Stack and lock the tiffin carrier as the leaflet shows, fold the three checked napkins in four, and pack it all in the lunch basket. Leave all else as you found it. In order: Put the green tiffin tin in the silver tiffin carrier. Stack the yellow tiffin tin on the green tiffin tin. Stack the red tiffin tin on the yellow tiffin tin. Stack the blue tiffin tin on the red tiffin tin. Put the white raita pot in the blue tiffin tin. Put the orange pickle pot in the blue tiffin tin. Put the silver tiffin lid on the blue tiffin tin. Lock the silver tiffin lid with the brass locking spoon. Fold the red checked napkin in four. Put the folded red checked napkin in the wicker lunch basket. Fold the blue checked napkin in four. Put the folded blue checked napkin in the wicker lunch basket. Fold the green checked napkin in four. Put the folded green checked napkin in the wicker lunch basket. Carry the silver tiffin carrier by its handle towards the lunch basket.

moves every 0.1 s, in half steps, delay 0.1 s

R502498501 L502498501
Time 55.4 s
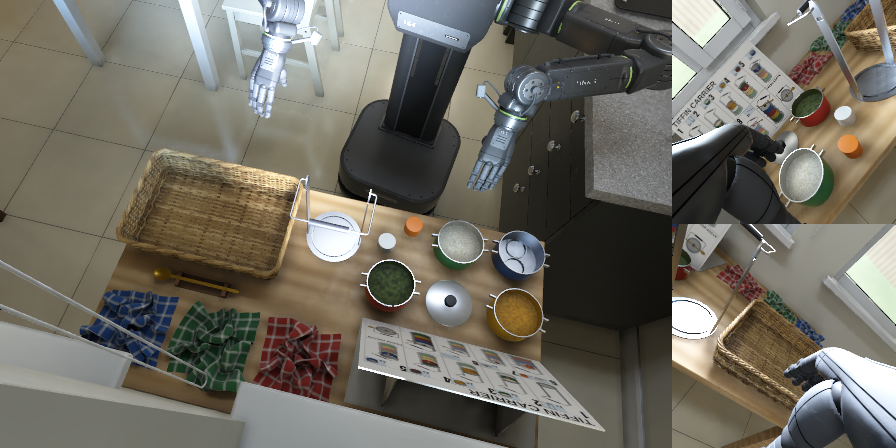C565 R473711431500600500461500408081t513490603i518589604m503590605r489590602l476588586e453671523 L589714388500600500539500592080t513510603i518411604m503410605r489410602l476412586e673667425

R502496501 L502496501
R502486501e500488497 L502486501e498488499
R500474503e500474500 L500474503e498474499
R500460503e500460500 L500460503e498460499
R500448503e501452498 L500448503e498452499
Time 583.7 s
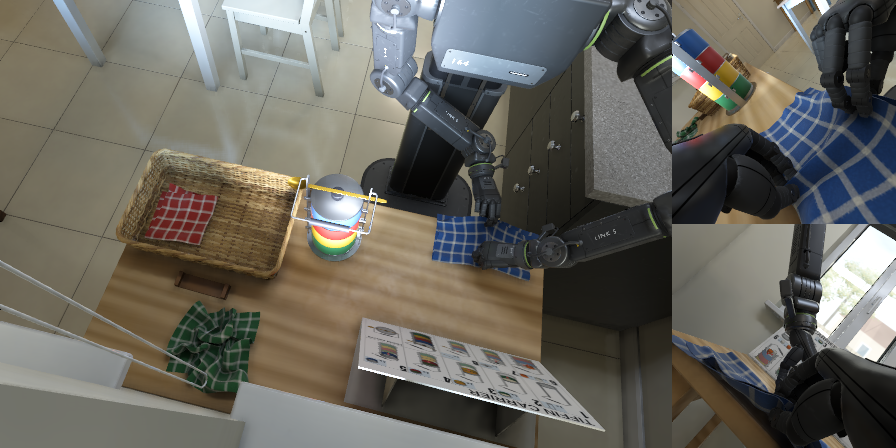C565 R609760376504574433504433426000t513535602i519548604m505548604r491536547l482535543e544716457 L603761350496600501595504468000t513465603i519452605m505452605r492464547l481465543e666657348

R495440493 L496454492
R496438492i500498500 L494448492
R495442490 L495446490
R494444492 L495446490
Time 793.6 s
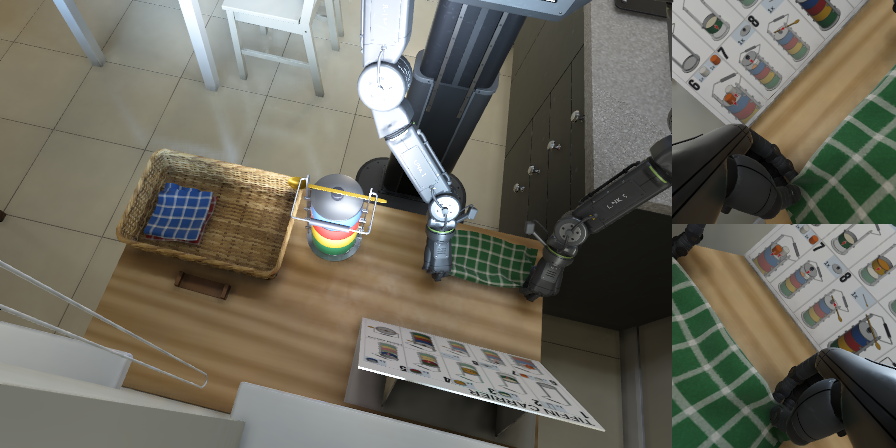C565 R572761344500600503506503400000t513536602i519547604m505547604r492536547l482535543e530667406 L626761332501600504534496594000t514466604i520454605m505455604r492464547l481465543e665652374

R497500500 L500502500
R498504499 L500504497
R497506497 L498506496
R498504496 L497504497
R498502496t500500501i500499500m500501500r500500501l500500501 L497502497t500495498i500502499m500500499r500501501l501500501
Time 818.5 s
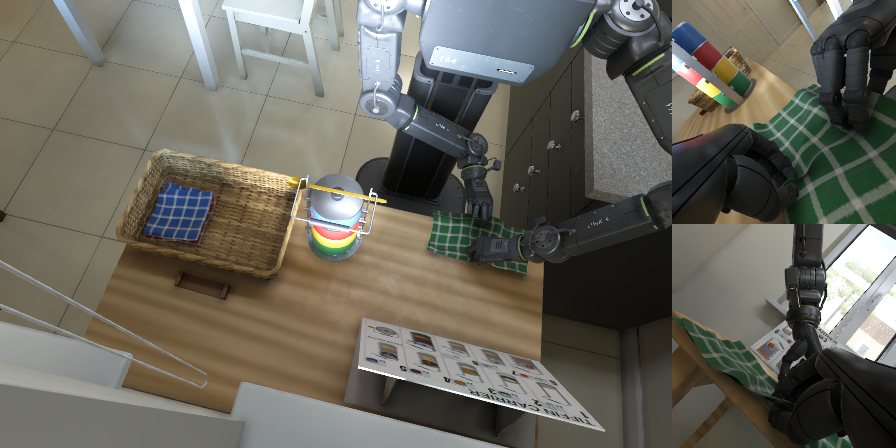C565 R606765377504574433504433426001t514535602i520547604m506549604r492536547l482535543e536717441 L601764354497600501596503473001t513464602i519451604m506450604r491464547l482465543e667662353

R499480502 L499492502
R499470502 L499484502
R499464502t500504499 L499478502
R499460502 L499474502
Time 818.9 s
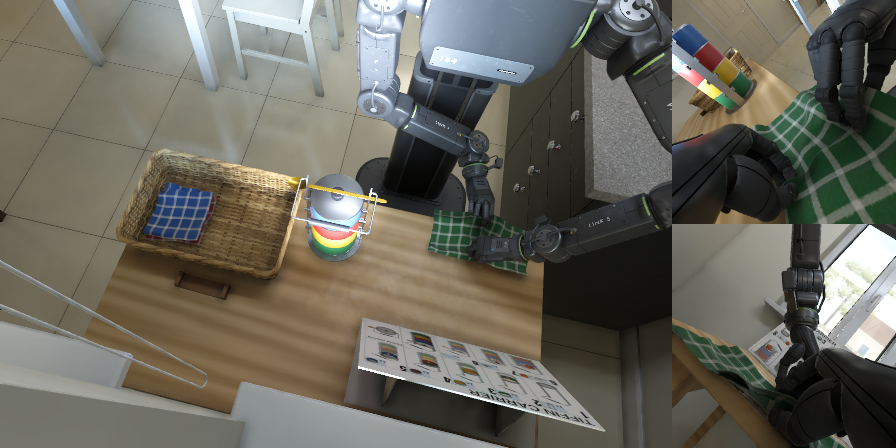C565 R606762377504574433504433426000t514535602i520547604m506548604r492536547l482535543e535717442 L601762354497600501596503473001t513464602i519451604m506451603r491464547l482465543e668661353

R500460500 L499474502
R500462500 L499478502
R500466500 L497482500
R499470502 L497482500
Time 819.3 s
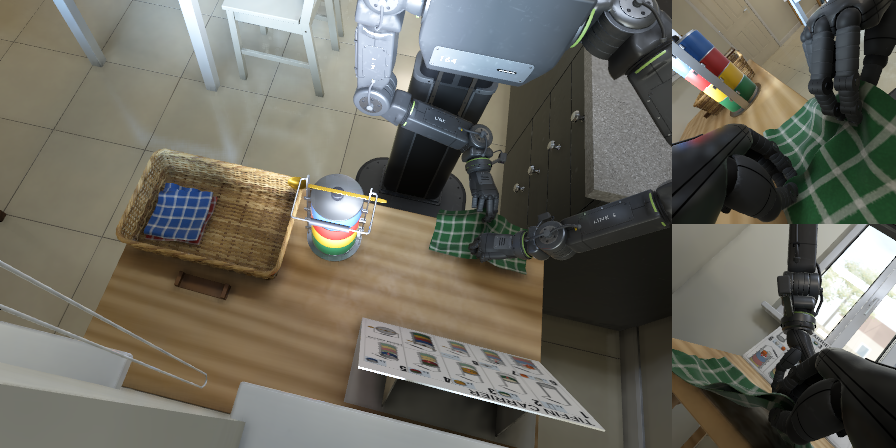C565 R606755376504574433504433426000t514535603i520547604m506548604r492536547l482535543e533717444 L601758354497600501596503473000t513464602i519451604m506451603r491464547l482465543e668657352

R497472500 L498478499
R498466499 L498466499500502500500
R497456497 L497456497
R497450497 L497450497500504500500
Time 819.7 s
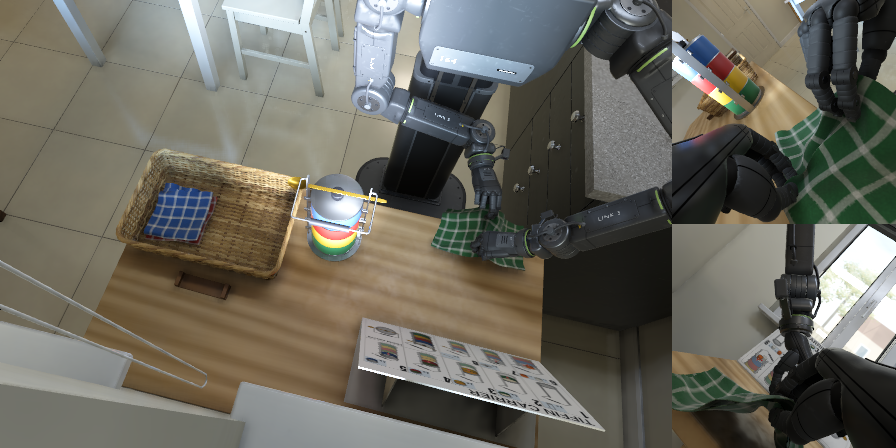C565 R606750376504574433504433426000t513535603i520547604m506548604r492536547l482535543e532717444 L601754353497600501596503472000t513464602i519451604m506451603r491464547l482465543e668653352

R497450497e499498523 L495448496
R497448497e503498524 L495448496500504500500
R497448497 L495448496
R497448497 L497448497500504500500
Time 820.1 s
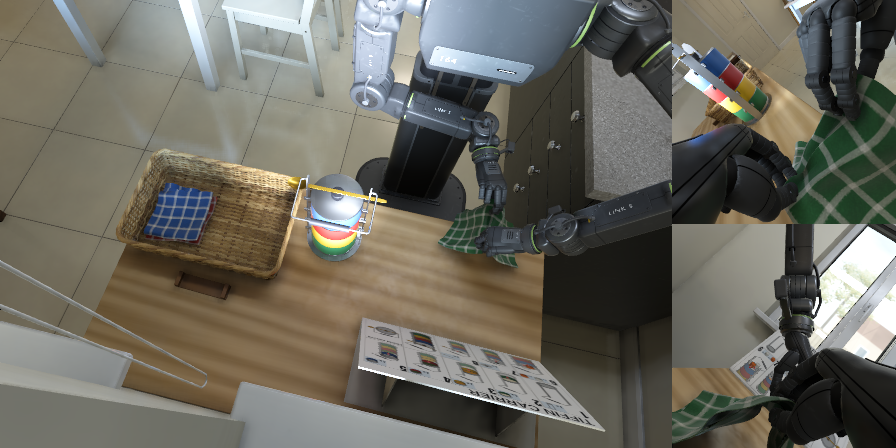C565 R605741375504575433504433426000t513535603i520547604m506547604r492536547l482535543e531717447 L601745352496600501595504471000t513464602i519451604m505451603r491464547l482465543e669645351

R497448495 L497448497
R497448495 L497448497e505462504
R497450497 L497450497501502498500t500498500e512464508
R498458499 L497458497e508476506
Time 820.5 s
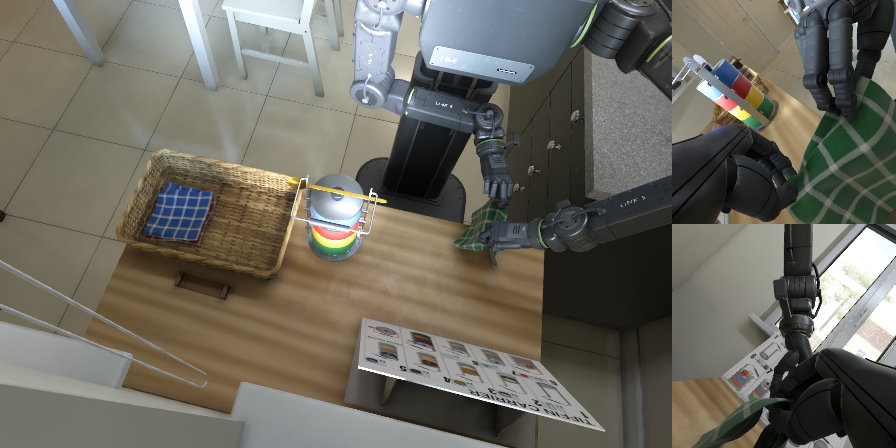C565 R605732374504575433504433426000t513535603i520547604m506547604r492536547l482535543e531717449 L600736351496600500595504469000t513464602i519451604m505451603r491464547l482465543e670638351

R496466499 L496468499500502500500e508486506
R488478498 L486478498500502500500m500502500e496492499
R477488496 L474486497t500498499i500502500e490500494
R461492493 L458492494t500497499e472504484
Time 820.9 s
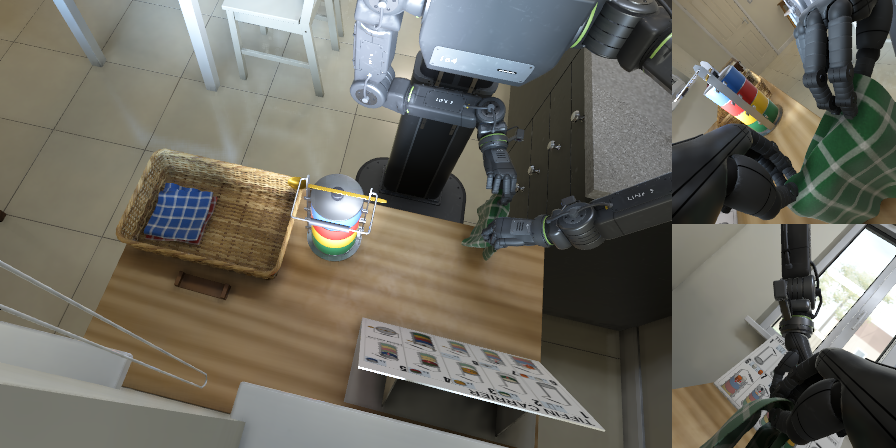C565 R604726374504574433504433426000t513535603i520547604m506547604r492536547l482535543e531717449 L599731351497600501595503468000t513463602i519451604m506451604r491464547l482465543e671634352

R445494490 L447494492e458502478
R438494490 L438494490m499502500e448500475
R437494488 L437494488i500502500e447502476
R437494488 L435494490m500503499e446502478
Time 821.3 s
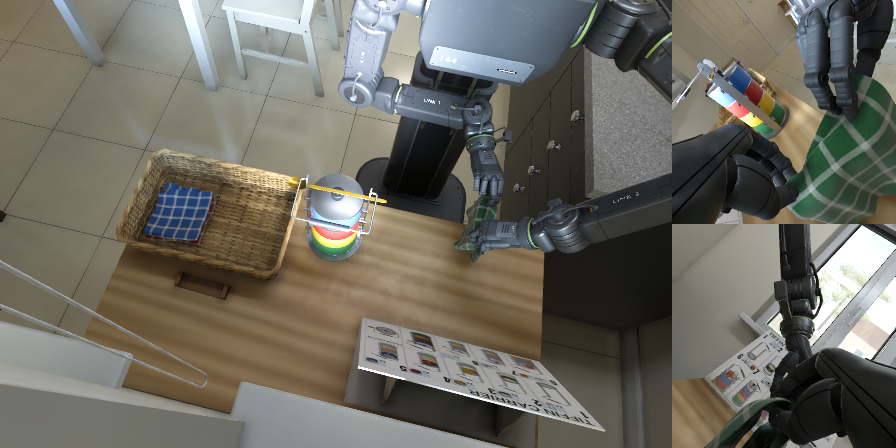C565 R594725371504574433504433426000t513535603i520547604m506547604r492536547l482535543e522716449 L589730348497600501595503468000t513464602i519452604m505452604r491464547l482465543e662634348

R439494488 L438492490t501496499i500503499e446502480
R447494492 L447492492t501495499m500503499
R457496492 L458494494
R466498497 L466498497
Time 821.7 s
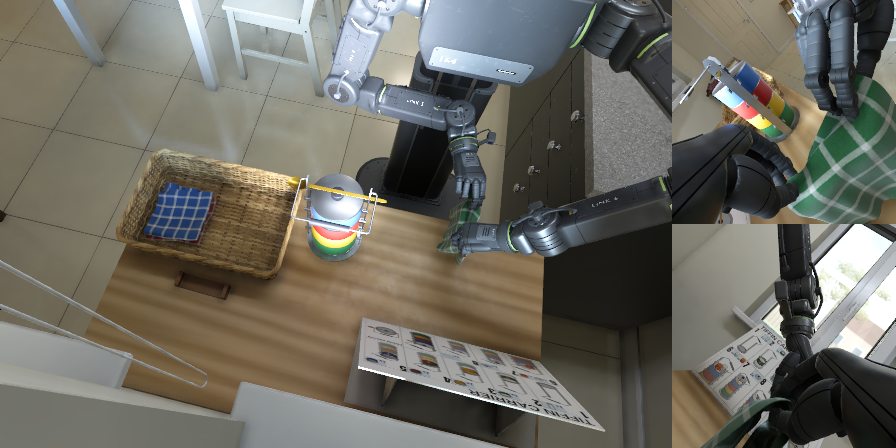C565 R585725369504574433504433426000t513535603i520547604m506547604r492536547l482535543e515716449 L580729347497600501595503468000t513464603i520452604m505452605r491464547l482465543e655634345

R467500501 L467500501
R458502504 L458502504t500495498i499504499m500504498
R448504503 L446504505
R439506504 L439504504
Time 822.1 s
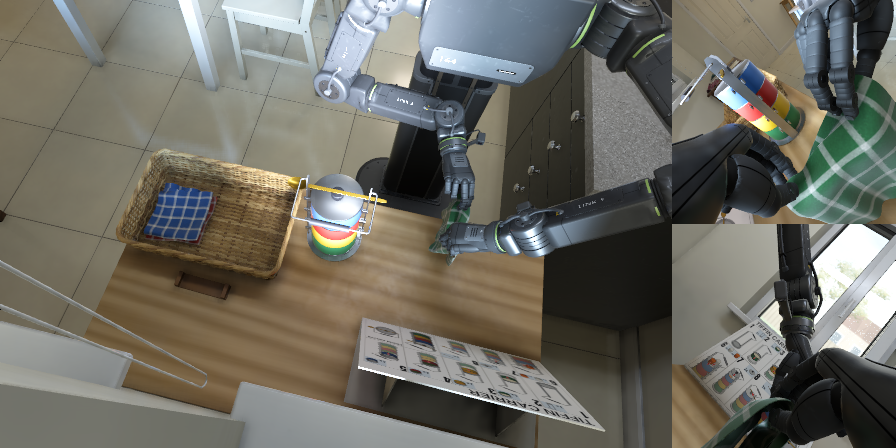C565 R579725369504574433504433426000t513535603i520547604m506547604r492536547l482535543e509714450 L574729346497600501595503468000t513463603i520452605m505452605r491464547l482465543e649634344

R436506504e440474507 L438504505
R438504505e438472505 L438504505
R441504505 L440504507
R449504504 L448504506
